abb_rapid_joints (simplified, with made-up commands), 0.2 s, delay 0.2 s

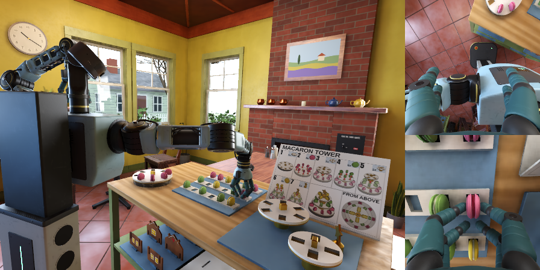R joints 106 76 -124 77 -82 73 -70, 452 -532 36, 0 0 -100, -37 -93 0, 18, tips 19 -16 130, 19 18 131, -19 13 129, -19 -12 129. L joints 170 52 -98 115 -19 115 -13, 179 181 453, 0 0 -100, 0 -100 0, 112, tips 19 66 131, 19 -66 131, -19 -66 131, -19 66 131. Torso joints 625. Base. Camera -514 -678 451, 93 34 -14, 35 -94 3
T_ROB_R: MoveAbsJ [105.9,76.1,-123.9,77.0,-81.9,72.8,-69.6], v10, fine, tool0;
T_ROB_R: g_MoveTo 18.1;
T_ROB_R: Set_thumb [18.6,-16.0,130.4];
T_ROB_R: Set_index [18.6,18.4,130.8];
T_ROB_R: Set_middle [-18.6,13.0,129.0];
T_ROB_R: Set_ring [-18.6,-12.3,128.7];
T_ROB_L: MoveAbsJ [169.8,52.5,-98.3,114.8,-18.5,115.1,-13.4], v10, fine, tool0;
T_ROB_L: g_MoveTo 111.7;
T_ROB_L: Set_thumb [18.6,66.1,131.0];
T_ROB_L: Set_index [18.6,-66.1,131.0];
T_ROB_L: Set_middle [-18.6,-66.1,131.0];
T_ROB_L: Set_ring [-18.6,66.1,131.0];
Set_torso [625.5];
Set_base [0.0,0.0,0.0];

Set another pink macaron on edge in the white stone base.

T_ROB_R: MoveAbsJ [111.9,78.8,-120.0,83.6,-84.9,81.9,-69.4], v150, fine, tool0;
T_ROB_R: g_MoveTo 3.3;
T_ROB_R: Set_thumb [18.6,-11.3,128.6];
T_ROB_R: Set_index [18.6,9.6,128.0];
T_ROB_R: Set_middle [-18.6,10.1,128.1];
T_ROB_R: Set_ring [-18.6,-9.4,128.2];
Set_base [-0.1,0.0,0.0];
